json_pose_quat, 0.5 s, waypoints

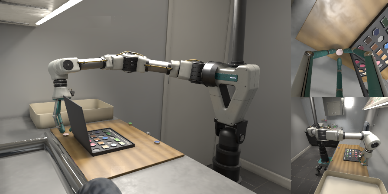R 720 -395 878, -3 21 -98, -15 97 21, 29, tips 0 -21 200, 18 11 200, -18 10 199. Base. Camera 968 600 1228, -57 -80 -18, -82 57 4
{"arm": {"position": [0.720, -0.395, 0.878], "rotation": [0.007, 0.076, -0.991, -0.107], "gripper": 0.029, "thumb": [0.000, -0.021, 0.200], "index": [0.018, 0.011, 0.200], "middle": [-0.018, 0.010, 0.199]}, "base": [0.000, 0.000, 0.000]}

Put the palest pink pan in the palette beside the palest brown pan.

{"arm": {"position": [0.720, -0.393, 0.864], "rotation": [0.007, 0.077, -0.991, -0.105], "gripper": 0.005, "thumb": [0.000, -0.013, 0.199], "index": [0.011, 0.006, 0.199], "middle": [-0.012, 0.007, 0.198]}}
